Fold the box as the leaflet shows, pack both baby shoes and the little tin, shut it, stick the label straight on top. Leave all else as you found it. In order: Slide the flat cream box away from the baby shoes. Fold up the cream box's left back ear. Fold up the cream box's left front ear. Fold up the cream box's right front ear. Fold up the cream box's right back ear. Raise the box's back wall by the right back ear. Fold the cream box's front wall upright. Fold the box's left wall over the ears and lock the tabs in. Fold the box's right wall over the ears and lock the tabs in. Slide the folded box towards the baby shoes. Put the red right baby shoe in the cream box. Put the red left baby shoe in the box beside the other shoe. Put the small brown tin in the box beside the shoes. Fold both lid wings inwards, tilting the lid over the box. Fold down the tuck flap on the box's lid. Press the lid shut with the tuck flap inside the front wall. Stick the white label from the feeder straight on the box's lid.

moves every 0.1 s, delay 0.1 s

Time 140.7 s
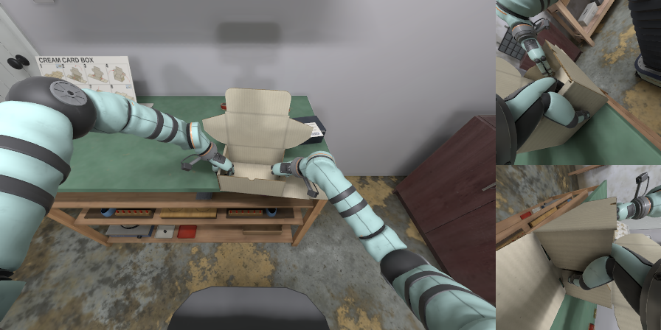C551 R532638351508582556401500515000t512530604i518542604m504540604e588615265 L480638346489599509401488511004t513472603i518456604m503456604e432541304 E501544

hold
hold
L499503499500499500500t502481493i499513494m501507497
L498505499500499499500t501493498i499504498m500502499
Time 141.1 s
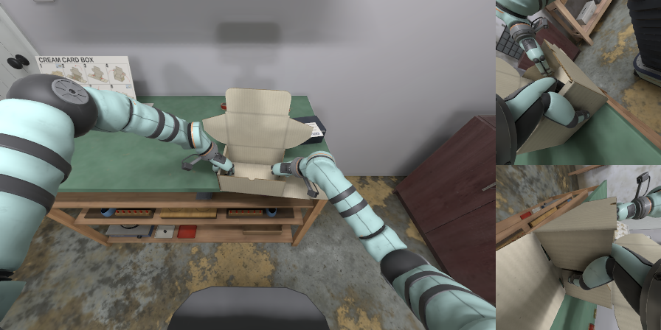C551 R532638351508582556401500515000t512530604i518542604m504540604e588615264 L480638346489599508401488512004t513472603i518456604m503456604e433541304 E501544

L498507499500500498500t500501500i501499500m500499500
L498509500500500498500i502498500m499498500
L498509500499500498500t500501500i501498500m500498500
L499507499t500502500i501498500m500498500
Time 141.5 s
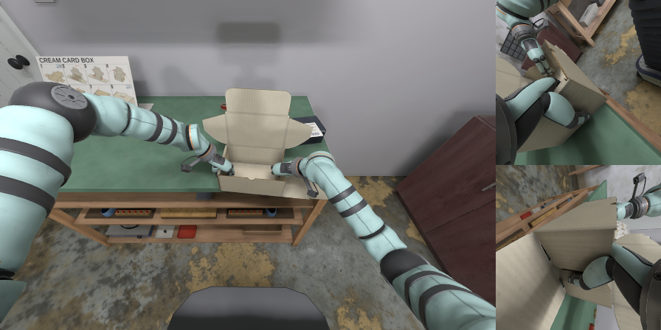C551 R532638352508582556401500515000t512530604i518542604m504540604e588616265 L480640346493599508401492511007t513474603i518454604m503454604e430544304 E501544

L500507499500500498500t500504500i501496500m500496500
L500508499t500504499
L499508499t501503499i500498500m500498500
Lt501502499
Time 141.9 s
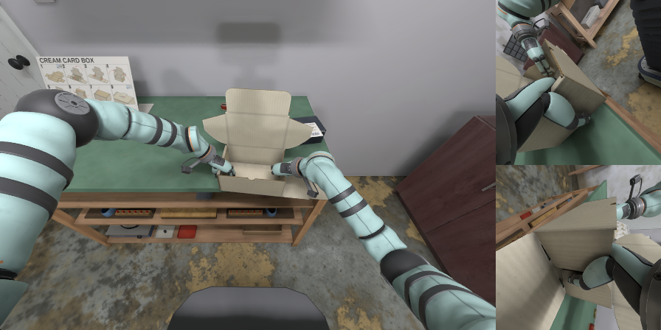C551 R532638352508582556401500515000t512530604i518542604m504540604e588616265 L481641346495600507401494511014t513477603i518451604m503451604e430546305 E501544

Lt501502500
hold
hold
R499498500t500507498i500496499m500495497 L498505499t499502502i499501501m500503501
Rt499500500i500499500m500499500 L498504500501500501500
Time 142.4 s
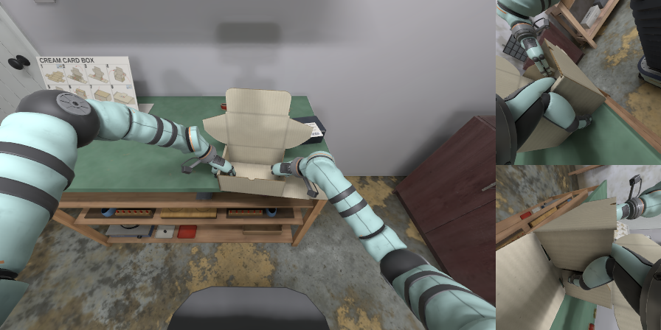C551 R532638352508582556401500515000t512530604i518542604m504540604e588616265 L481641346495600507401494511017t514480603i518450604m503450604e430546305 E501544

R499497500t500499500i500501500m500501500 L499503500501500502500i500502501m500503501
R500495499t500499500i500502500m500502500 L500501500i500504500m500504500
R501490497499500500500t500499500i500503500m500503500 L500501500500500501500i500505500m500505500
R501484495498500501500t500498500i500503500m500503500 Li500506500m500501500
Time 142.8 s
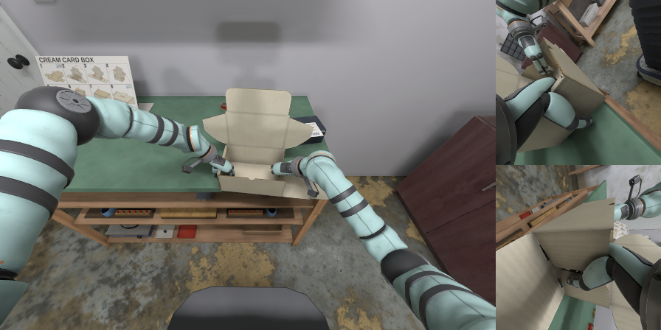C551 R532637351508582556401500515002t512528605i518543605m504542605e588615265 L481641346493599508401492511016t513482605i518453605m503454606e431545305 E501544

R502474491496500501500t500492499i500510500m500511500 Lt500496500i500503500
R504466488494500501500t501488500i500515501m500513500 Lt501484497i499507496m500505497
R504463486492500502500t501484500i500519501m500521501 Lt502474492i499514492m501509495
R505463484492500502500t501482500i500520500m500522500 Lt503471488i498519489m501512494
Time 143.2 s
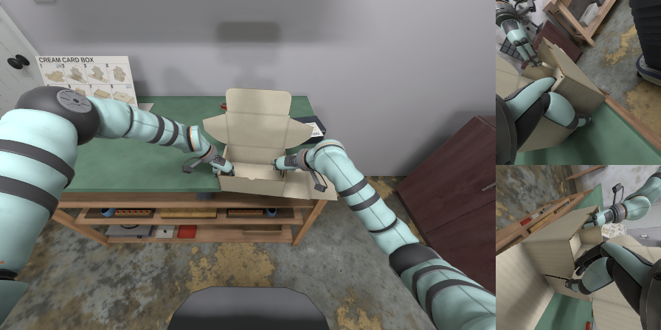C551 R533625347507586551401499515023t512519605i518555605m504553605e592612267 L481641346493599508401492511007t513475604i518455605m503454605e431545305 E501544

R510469479493501506500t500481500i500520500m500522500e516490500 L499501499t502477490i497519489m501512493
R516478474493503510500t500482500i500519500m500519500e518499485 Lt502476490i495519490m500512494
R520492471495505514500t500484499i500515500m500518500
R522504470497506517500i500510499m500513500 Lt503477490
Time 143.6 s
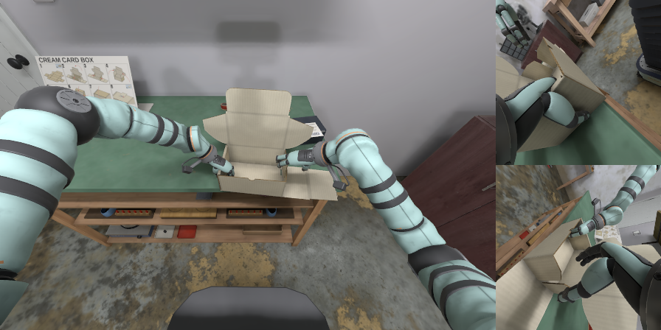C551 R538614337498591542402489519071t512497605i518580606m504580606e600608266 L481641346493599508401492511004t513473603i518456605m506456605e431545304 E501544

R524510469497506517500i500506499
R524511469497506517500
R523510470498506517500e502516445
R522511470498507517500e496514446
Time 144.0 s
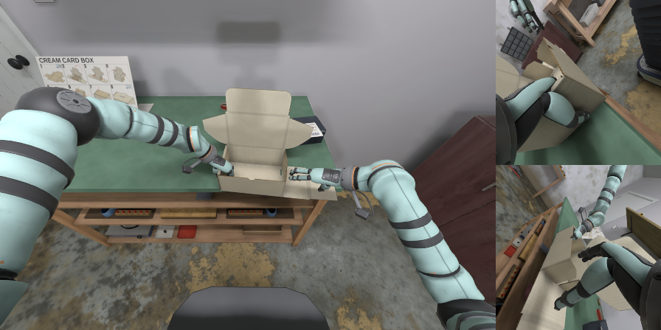C551 R548619323478589539411465529081t512490603i518588605m503590606e606615244 L481641346493599508401492511004t513473603i518457605m507457605e431545304 E501544

R522513470497507517500e493511447
R523517471498506517500e488508449 Lt504476489m497512493
R524525475499506516500e482508453
R524533479500506515500e476508461
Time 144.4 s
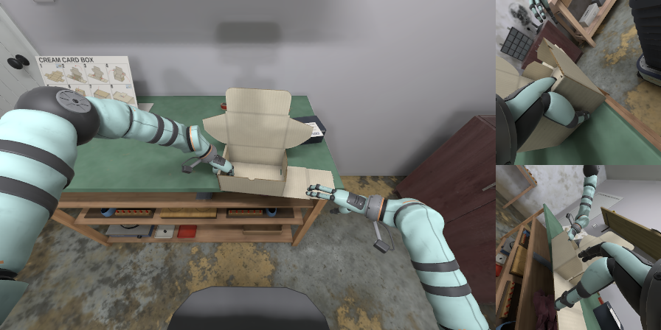C551 R558625311459582540426444538081t512490603i518589604m503590606e603620220 L481641346493599508401492511004t513473603i518457605m505456605e431545305 E501544

R522542486501505513500
R519548492502505510500
R516550496502505509500
R515549499503504508500
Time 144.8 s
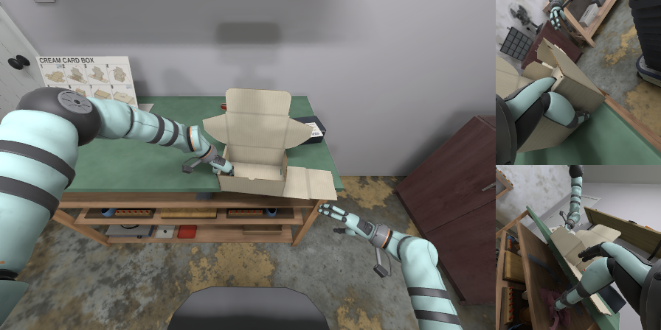C551 R568645306447572546442430542081t512490603i518589604m503590606e592624208 L481641346493599508401492512004t513473603i518457605m504456605e431546305 E501544

R516548502503503506500
R515543505502503505500
R512528516501503504500
R509511527
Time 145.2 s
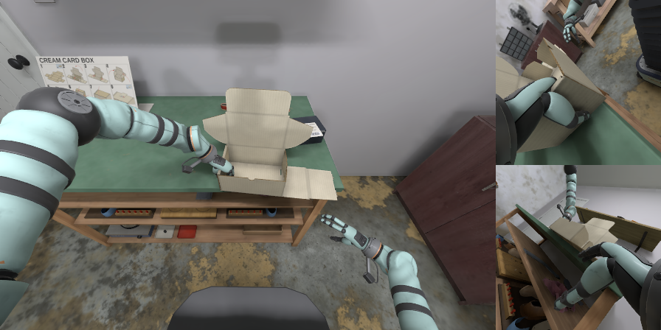C551 R575665309442562552453422541081t512490603i518589604m503590606e587627219 L481641346493599508401492512004t513473603i518457605m504456605e431546305 E501544

R507500531
R506496531
R505496526
R504496519
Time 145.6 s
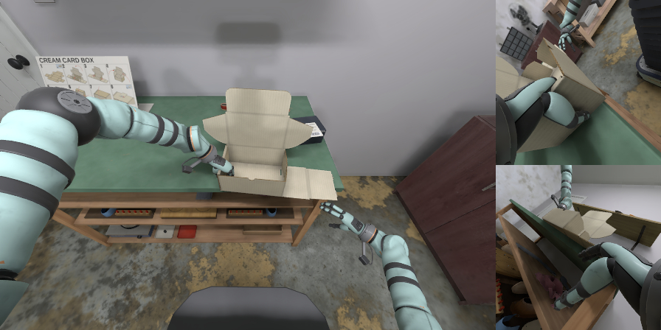C551 R577665321442563552453422542081t512490603i518589604m503590606e589627230 L481641346493599508401492512004t513473603i518457605m504456605e431545305 E501544

R502497510
R500498503
hold
hold
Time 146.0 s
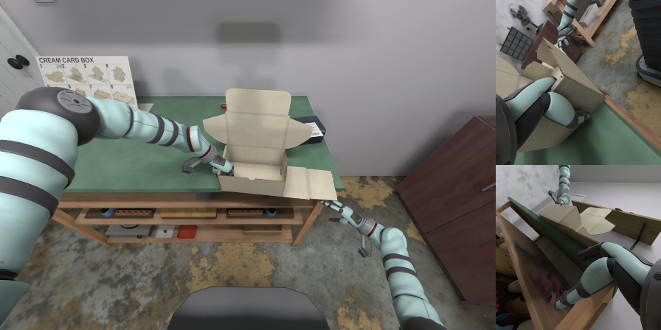C551 R578665325442563552453422542081t512490603i518589604m503590606e590626235 L481641346493599508401492512004t513473603i518457605m504456605e431545305 E501544

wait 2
R498499499
hold
R499498499
R499498499
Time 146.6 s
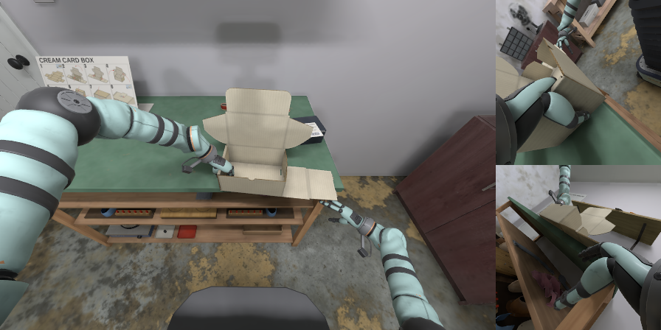C551 R578665325442563552453422542081t512490603i518589604m503590606e590626235 L481641346493599508401492512004t513473603i518457605m504456605e431545305 E501544

hold
hold
hold
hold
hold
hold
hold
hold
hold
hold
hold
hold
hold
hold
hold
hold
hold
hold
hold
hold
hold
Lt505477490i498519489
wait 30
R499490500501499502500
R499481501503499503500
R498472502504499504500
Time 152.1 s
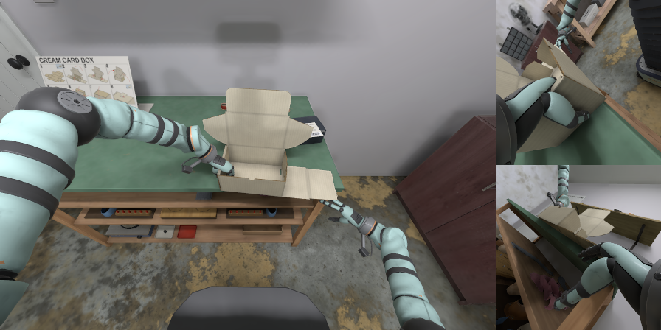C551 R578662325441562552454421541081t512490603i518589604m503590606e590626235 L481641346493599508401492512004t513473603i518457605m504457605e431545305 E501544

R497465502505497506500
R495462504505496506500
R492461506503495504500
R489461508502494503500 Lt504477490m501513492
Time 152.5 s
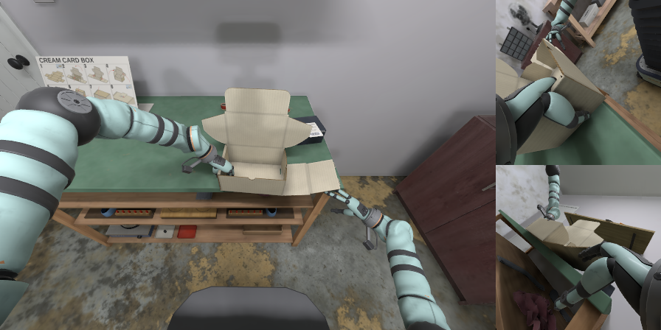C551 R576647327434554553458416534081t512490603i518589604m503589606e591625233 L481641346493599508401492512004t513473603i518457605m504457605e431545305 E501544

R486463509502493502500m500500499
R484464510503492501500
R481465511503491501500 Lm502511493
R477468512504490500500i500502499
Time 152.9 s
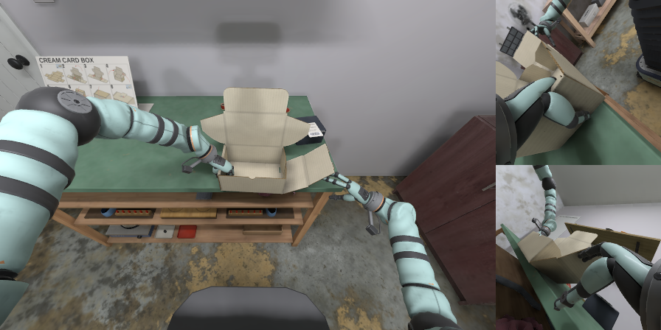C551 R570632331427551546457414526081t512490603i518587605m503589605e594624237 L480641346493599508401492511003t513473603i517457604m503458604e431545305 E501544

R474470512505490499500i500503499
R472472513506490498500 Lt503476491m503509495
R472475513506490498500i500503499
R471479513504491499500
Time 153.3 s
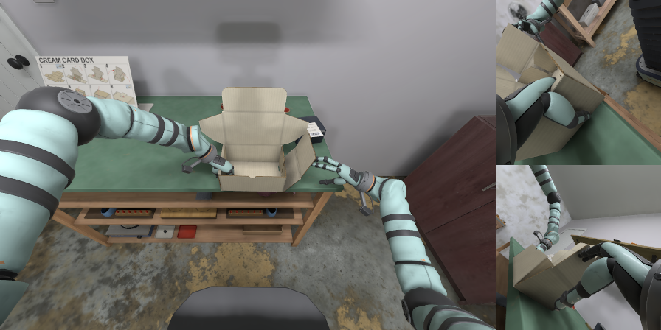C551 R558619337422549538452413512081t512490603i518589604m503589605e595621247 L480641346492599508401492511003t513474604i517457604m502458604e431545305 E501544

R469484513502492500500
R469490511500494500500 Lt503476490m502510494
R470495509498496500500
R471499507498498499500
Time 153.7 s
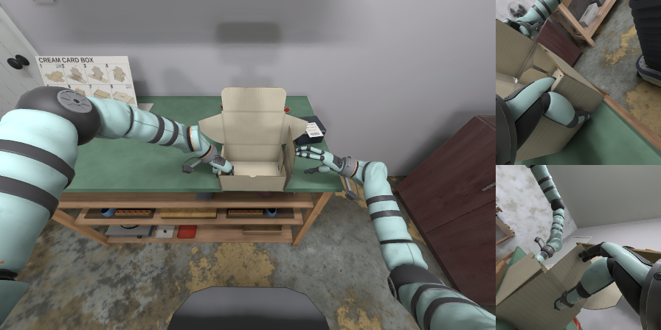C551 R545614342418549530451413505081t512490603i518590604m503589605e591618258 L481641346492599508401492511003t513474604i517457604m502458604e431545304 E501544

R472503504499499498500
R476505502499500492500i499499500
R481505501499501486500
R486505501499501483500
